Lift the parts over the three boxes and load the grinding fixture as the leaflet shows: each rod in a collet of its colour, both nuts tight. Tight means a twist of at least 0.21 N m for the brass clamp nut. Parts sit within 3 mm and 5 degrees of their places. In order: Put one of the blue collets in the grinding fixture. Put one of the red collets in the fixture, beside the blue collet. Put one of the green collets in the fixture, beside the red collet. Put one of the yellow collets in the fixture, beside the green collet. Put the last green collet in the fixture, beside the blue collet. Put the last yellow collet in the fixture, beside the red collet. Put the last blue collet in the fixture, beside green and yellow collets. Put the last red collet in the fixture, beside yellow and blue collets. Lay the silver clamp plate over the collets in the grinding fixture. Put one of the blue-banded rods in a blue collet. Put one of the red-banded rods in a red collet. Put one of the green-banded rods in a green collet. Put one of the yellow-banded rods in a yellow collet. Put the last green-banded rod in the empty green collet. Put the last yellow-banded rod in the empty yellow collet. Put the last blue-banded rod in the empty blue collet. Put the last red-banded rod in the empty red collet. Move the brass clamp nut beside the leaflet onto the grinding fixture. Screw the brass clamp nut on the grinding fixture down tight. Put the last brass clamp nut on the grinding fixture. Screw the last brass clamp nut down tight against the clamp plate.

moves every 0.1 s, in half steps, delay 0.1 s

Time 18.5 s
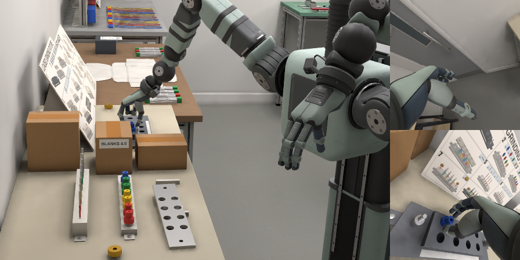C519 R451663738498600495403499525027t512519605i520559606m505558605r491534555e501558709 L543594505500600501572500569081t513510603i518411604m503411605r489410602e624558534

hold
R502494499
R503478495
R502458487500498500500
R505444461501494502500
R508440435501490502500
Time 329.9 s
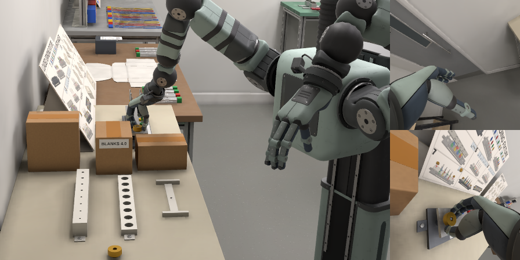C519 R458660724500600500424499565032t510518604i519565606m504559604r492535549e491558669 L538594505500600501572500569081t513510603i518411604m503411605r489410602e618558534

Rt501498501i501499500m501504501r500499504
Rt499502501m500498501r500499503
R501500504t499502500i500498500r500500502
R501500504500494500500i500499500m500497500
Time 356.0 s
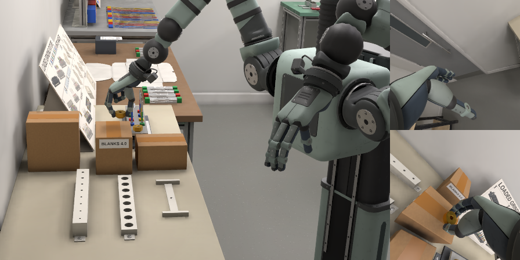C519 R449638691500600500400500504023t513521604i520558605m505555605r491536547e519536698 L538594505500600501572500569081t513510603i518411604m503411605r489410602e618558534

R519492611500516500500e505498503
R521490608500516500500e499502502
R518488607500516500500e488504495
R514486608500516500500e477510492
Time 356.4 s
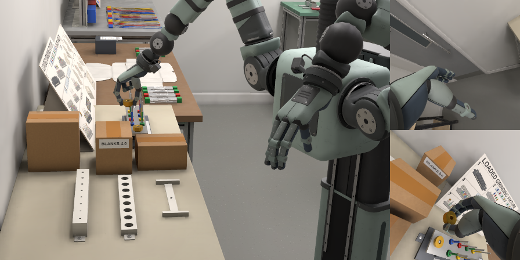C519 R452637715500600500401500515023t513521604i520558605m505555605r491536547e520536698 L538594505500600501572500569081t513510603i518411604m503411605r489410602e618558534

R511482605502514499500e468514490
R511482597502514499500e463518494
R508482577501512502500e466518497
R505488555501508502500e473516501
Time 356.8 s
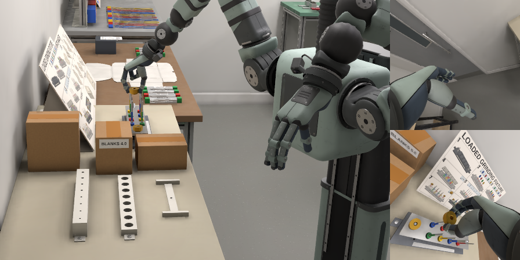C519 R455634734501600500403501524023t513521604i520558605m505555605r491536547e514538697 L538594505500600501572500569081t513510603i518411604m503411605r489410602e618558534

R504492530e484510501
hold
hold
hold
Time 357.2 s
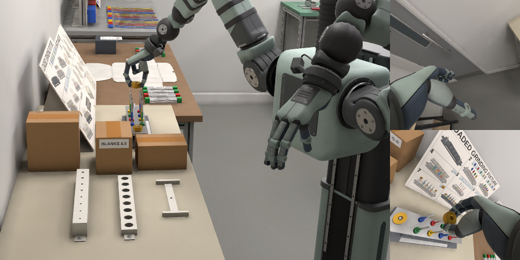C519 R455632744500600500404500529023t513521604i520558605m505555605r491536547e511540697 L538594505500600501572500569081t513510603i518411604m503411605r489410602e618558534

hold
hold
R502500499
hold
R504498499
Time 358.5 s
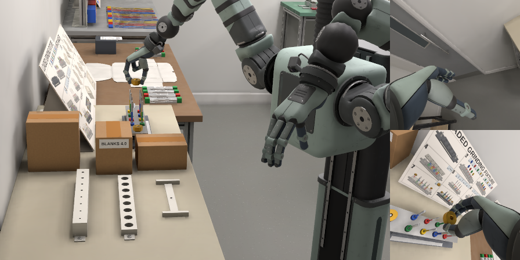C519 R454631753500600501404500529023t513521604i520558605m505555605r491536547e510540705 L537595514500600501572499569081t513510603i518411604m503411605r489410602e617558541

B477447500
B479450500
R502494491500500500500 B482457500
B487469500
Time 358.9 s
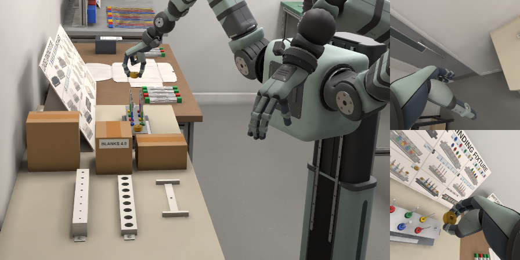C519 R451632779500600500404500529023t513521604i520558605m505555605r491536547e507540728 L533594540500600500572500569081t513510603i518411604m503411605r489410602e614558565

B492482500
hold
R506494492
hold
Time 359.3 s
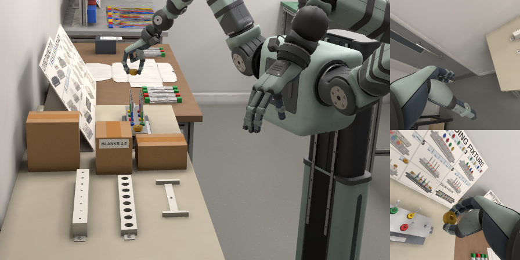C519 R450632785500600500404500529023t513521604i520558605m505555605r491536547e505540737 L532594547500600500572500569081t513510603i518411604m503411605r489410602e613559575

hold
hold
hold
hold
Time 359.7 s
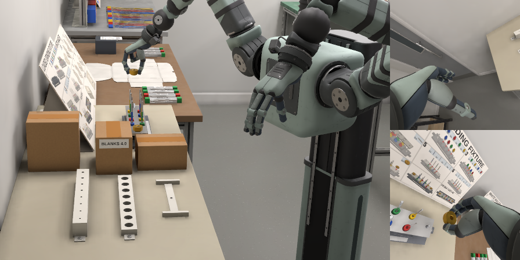C519 R450632784500600500404500529023t513521604i520558605m505555605r491536547e505540738 L532594546500600501572500569081t513510603i518411604m503411605r489410602e613558574

hold
hold
R504516499e480512497
R505536503e464524498
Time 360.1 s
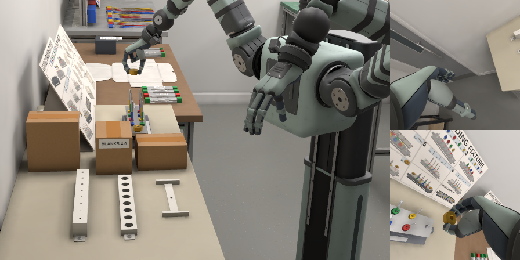C519 R450632784500600500404500529023t513521604i520558605m505555605r491536547e505540738 L532594546500600501572500569081t513510603i518411604m503411605r489410602e613558575

R504556505e459530510
R503568503
R502570501
R504564499
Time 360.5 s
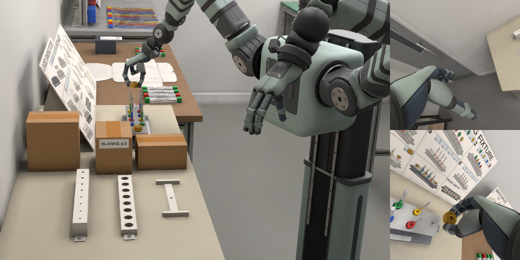C519 R450645785500600500404500529023t513521604i520558605m505555605r491536547e498546740 L532594546500600501572500569081t513510603i518411604m503411605r489410602e613558575

R504550501
R502536501
R502518499
hold
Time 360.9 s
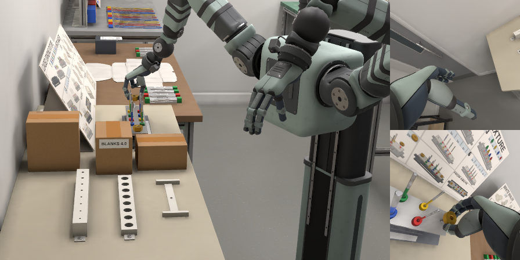C519 R450655785500600500404500529023t513521604i520558605m505555605r491536547e493552745 L532594546500600501572500569081t513510603i518411604m503411605r489410602e613558575

hold
R502498499
hold
R502506501 L502498501
R503512503
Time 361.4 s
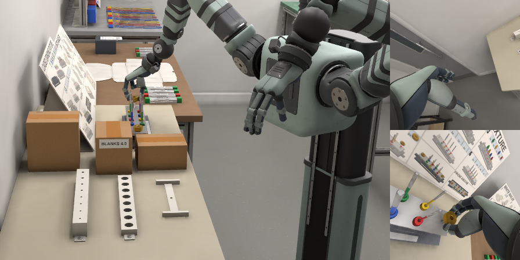C519 R450656785500600500404500529023t513521604i520558605m505555605r491536547e493553745 L532594546500600501572500569081t513510603i518411604m503411605r489410602e613558575

R501512504
R501512502
R502512499
R504512499
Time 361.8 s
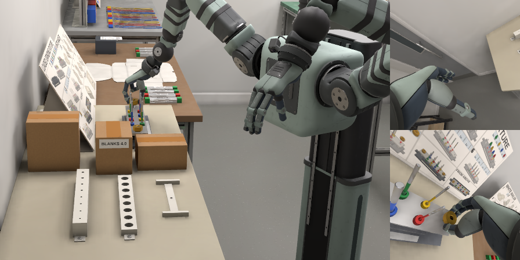C519 R450658785500600500404500529022t513521604i520558606m505555605r491536547e492554747 L532594546500600501572500569081t513510603i518411604m503411605r489410602e613558575

hold
hold
hold
R501496496
R500494492500508500500
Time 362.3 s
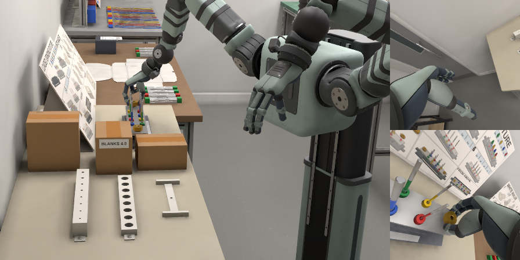C519 R450660785500600500404500529023t513522604i520558605m505556605r491536547e491556748 L532594546500600501572500569081t513510603i518411604m503411605r489410602e613558575

R500494492500544500500
R500496494500582500500t504511498m499494498r500501500
R500494494502600499500
R500494494502604499500
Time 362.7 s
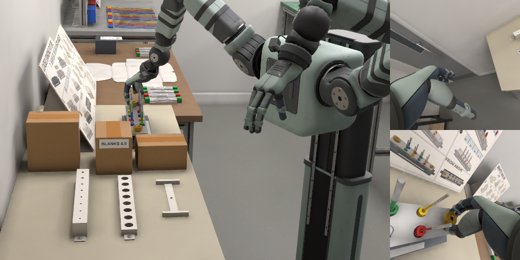C519 R450660785501600500423501564023t511522604i520558605m505556605r491536547e489554738 L532594547500600500572500569081t513510603i518411604m503411605r489410602e613558575

R499494496502608501500
R499494498502610501500
R499494498502610501500
R499492498502612501500
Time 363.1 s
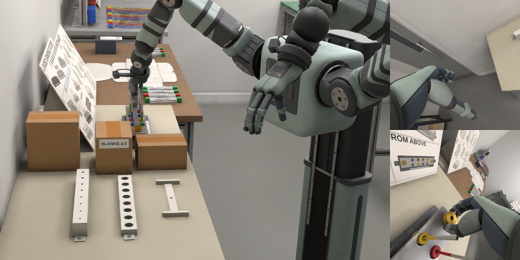C519 R450660785501600499480501598023t512522605i520558605m504556605r491537547e484559723 L532594546500600501572500569081t513510603i518411604m503411605r489410602e613558575

R500492500502612501500
R500492500502612499500
R500492500502612499500
R501492502502610499500
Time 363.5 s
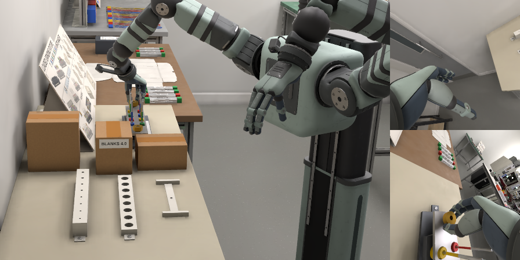C519 R450659784500600499566500575022t513521605i520558605m504555605r491537547e479566727 L532594546500600501572500569081t513510603i518411604m503411605r489410602e613558575

R501492502502612499500
R502492501502612499500
R502492501502610501500
R503492503502610501500
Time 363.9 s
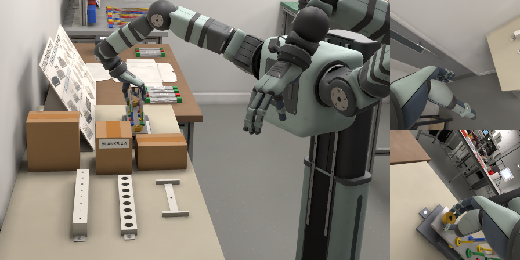C519 R450659784500600499600500504022t513521605i520557605m504554605r491537547e476578742 L532594546500600501572500569081t513510603i518411604m503411605r489410602e613558575

R505492503502612499500e518544576
R505494503500610500500e525534574
R505494503500576500500
R506492500500534500500
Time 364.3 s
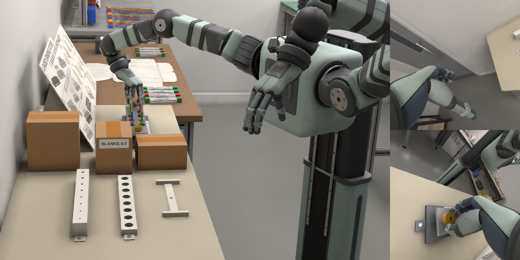C519 R449659784500600500579500439022t512521605i520557605m504554605r491537547e479587757 L532594546500600501572500569081t513510603i518411604m503411605r489410602e613558575

hold
R506494500
Rt504511497i499495499m501497499
Rt502505499i500498499m500499499
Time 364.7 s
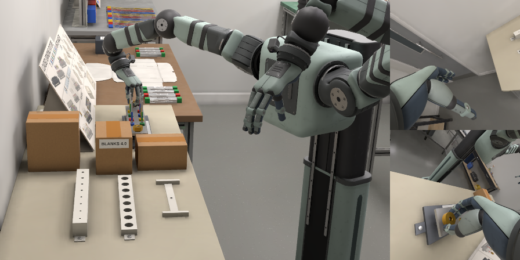C519 R449659784500600499570500428022t512521605i520557605m504554605r491537547e480587760 L532594546500600501572500569081t513510603i518411604m503411605r489410602e613558575

Rt500499500i500501500m499500500
Rm500501500
Ri500501500m500501500
Rt501500500i500502500
Rt501499500i500503500m500502500
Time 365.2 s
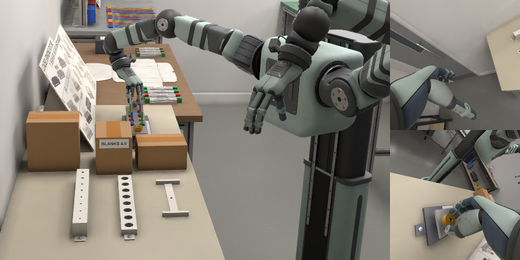C519 R450659784500600500569500428026t511518605i520558605m504556605r491537547e480587760 L532594546500600501572500569081t513510603i518411604m503411605r489410602e613558575

Rt501495499i500506500m500506500r500499502
Rt502492499i500508500m501509500r500498505
Rt501494499m501508500r500498505
Rt501497500i500503500r500498505
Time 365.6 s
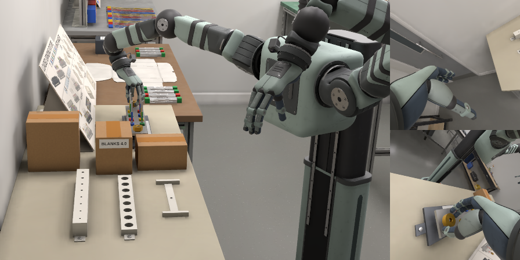C519 R450659784500600500569500428036t512514605i520564605m504562605r491535549e480587760 L532594546500600501572500569081t513510603i518411604m503411605r489410602e613558575

Rr500499504
Rt500501500
R502500499r500500502
R502502499500496500500
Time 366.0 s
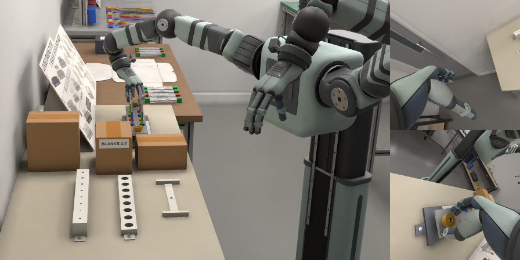C519 R450659784500600500569500428043t513511604i520567605m505566605r491534554e480587760 L532594546500600501572500569081t513510603i518411604m503411605r489410602e613558575

R504502499500464500500
R504500499500422500500
R501498498500396500500
R501498498500390500500
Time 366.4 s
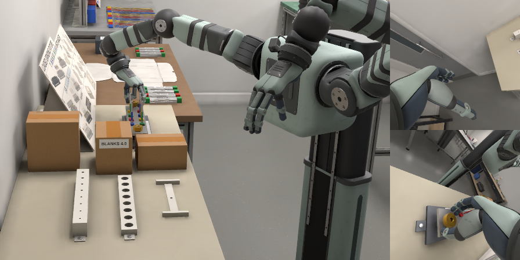C519 R450660784500600500581500442042t513512604i520567605m505566605r491534555e478586755 L532594547500600500572500569081t513510603i518411604m503411605r489410602e613558575

R504498499498390501500
R504498501498390501500
R504496501500390500500
R502498501501392502500
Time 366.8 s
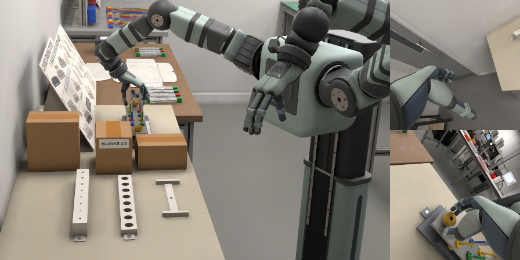C519 R450660784501600499596500530042t513512604i520567605m505566605r491534555e476576739 L532594546500600501572500569081t513510603i518411604m503411605r489410602e613558575

R501498502499390502500e517450430
R501498502498390501500
R502498499500392500500
R502500499501392502500
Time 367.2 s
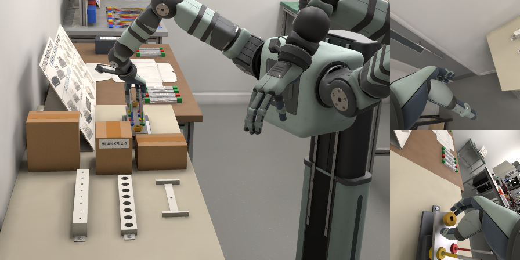C519 R450659784501600499544500590042t513512604i520567605m505566605r491534555e480565725 L532594546500600501572500569081t513510603i518411604m503411605r489410602e613558575

R501500502499390502500
R499500502498390501500
R501500502498392501500
R501500502499396502500
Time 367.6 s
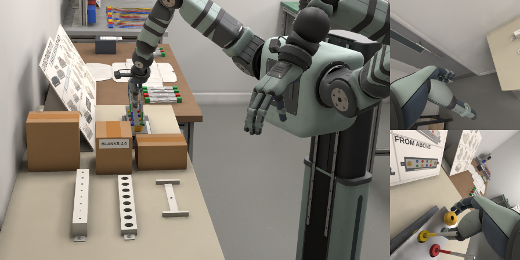C519 R450659784501600500465501594042t513512604i520567605m505566605r491534555e484558724 L533594546500600501572500569081t513510603i518411604m503411605r489410602e613558575

R499500502499396502500
R499500502499398502500
R499498502498396501500
R501498502498394501500
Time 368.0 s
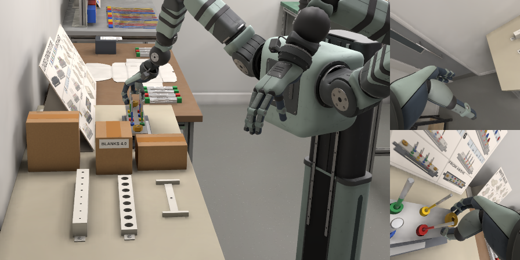C519 R450660784500600500410500544042t513512604i520567605m505566605r491534555e490555742 L533594546500600501572500569081t513510603i518411604m503411605r489410602e613558575

R502500499498390501500
R502500499498388501500
R502500499498388501500
R502500501498388501500
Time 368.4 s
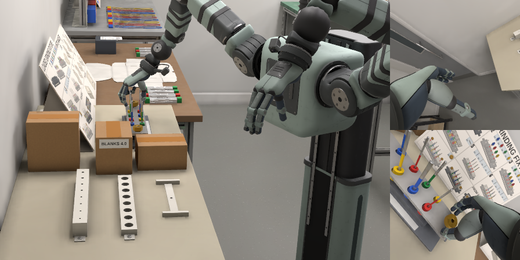C519 R449659784500600500406500467042t513512604i520567605m505566605r491534555e493562760 L532594546500600501572500569081t513510603i518411604m503411605r489410602e613558575

R504500501498390501500
R504498499498390501500e517582566
R504498499498396501500
R503498503501406502500e518590549
